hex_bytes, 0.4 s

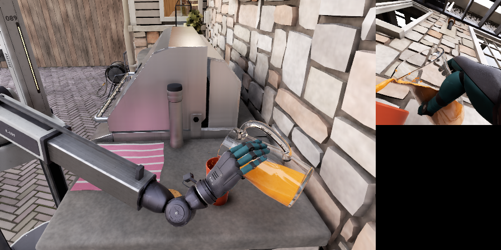R 168 358 498, 93 3 36, 8 -99 -12, 93, tips 23 -16 121, 20 99 120, 2 97 123, -13 96 121, -28 92 103. Camera 564, 0 46 89, 100 1 0

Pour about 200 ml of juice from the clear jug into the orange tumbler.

80080080080080080016C7F380280080080080080080080080980E7F8800800800
